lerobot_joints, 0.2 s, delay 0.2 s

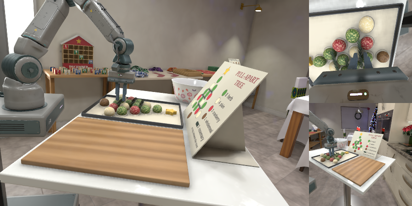R joints -46 28 -63 122 32 49 70, 461 -38 60, 0 -1 -100, -96 28 -1, 18. Torso joints 507. Base. Camera 412 -912 303, 22 93 -28, 97 -20 10
{"j1.pos": -46.4, "j2.pos": 27.5, "j3.pos": -62.5, "j4.pos": 122.0, "j5.pos": 32.3, "j6.pos": 49.0, "j7.pos": 70.4, "grip.pos": 16, "t1.pos": 507.1, "forward.pos": 0.0, "left.pos": 0.0, "turn_left.pos": 0.0}

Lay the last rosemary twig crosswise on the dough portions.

{"j1.pos": -45.5, "j2.pos": 28.3, "j3.pos": -61.6, "j4.pos": 122.1, "j5.pos": 33.2, "j6.pos": 48.9, "j7.pos": 70.2, "grip.pos": 25, "t1.pos": 507.2, "forward.pos": 0.1, "left.pos": 0.0, "turn_left.pos": 0.0}
